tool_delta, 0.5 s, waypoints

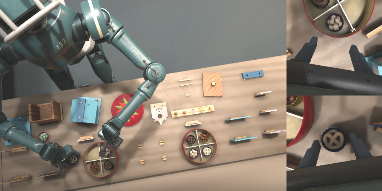R -377 1155 -104, 19 96 -22, -77 1 -64, 63. L -171 1082 -21, -18 95 -25, -82 0 58, 70. Base. Camera 1182, 0 98 20, 100 0 0

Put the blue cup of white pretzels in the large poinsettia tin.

R499501501500501500494 L382520458500501497500 B500500500
